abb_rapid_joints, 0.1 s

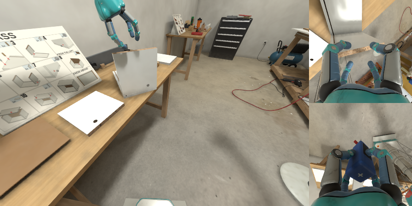R joints 90 84 -80 85 105 -93 -107, 474 -472 353, 1 0 -100, -58 81 0, 34, tips 0 -23 122, 24 0 122, 0 25 122, -24 0 122. L joints 102 42 -109 76 -54 43 22, 588 113 242, 20 -37 -91, 93 -23 30, 60, tips 0 37 123, 37 0 123, 0 -37 123, -36 0 123. Torso joints 523. Base. Head 2 42. Camera 160 3 323, 74 3 -67, 3 -100 0
T_ROB_R: MoveAbsJ [89.6,84.4,-80.4,84.6,105.2,-92.7,-106.6], vmax, fine, tool0;
T_ROB_R: g_MoveTo 34.4;
T_ROB_R: Set_thumb [0.0,-22.9,122.0];
T_ROB_R: Set_index [23.7,0.0,121.8];
T_ROB_R: Set_middle [0.0,24.9,122.5];
T_ROB_R: Set_ring [-24.3,0.0,122.0];
T_ROB_L: MoveAbsJ [101.5,42.0,-108.8,75.8,-54.0,43.2,21.7], vmax, fine, tool0;
T_ROB_L: g_MoveTo 60.4;
T_ROB_L: Set_thumb [0.0,37.1,122.8];
T_ROB_L: Set_index [36.8,0.0,122.7];
T_ROB_L: Set_middle [0.0,-36.7,122.6];
T_ROB_L: Set_ring [-36.5,0.0,123.2];
Set_torso [522.6];
Set_base [0.0,0.0,0.0];
Set_head [2.0,42.0];

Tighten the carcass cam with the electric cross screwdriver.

T_ROB_R: MoveAbsJ [89.7,84.4,-80.4,84.6,105.2,-92.8,-106.6], vmax, fine, tool0;
T_ROB_R: g_MoveTo 19.7;
T_ROB_R: Set_thumb [0.0,14.1,92.0];
T_ROB_R: Set_index [-23.3,2.0,73.8];
T_ROB_R: Set_middle [0.0,-25.1,71.5];
T_ROB_R: Set_ring [23.8,2.0,74.0];
T_ROB_L: MoveAbsJ [101.3,41.5,-109.0,75.8,-54.3,42.7,22.0], vmax, fine, tool0;
T_ROB_L: g_MoveTo 53.1;
T_ROB_L: Set_thumb [0.0,33.1,122.8];
T_ROB_L: Set_index [32.9,0.0,122.7];
T_ROB_L: Set_middle [0.0,-32.7,122.6];
T_ROB_L: Set_ring [-31.5,0.0,123.1];
Set_base [0.1,0.0,0.0];
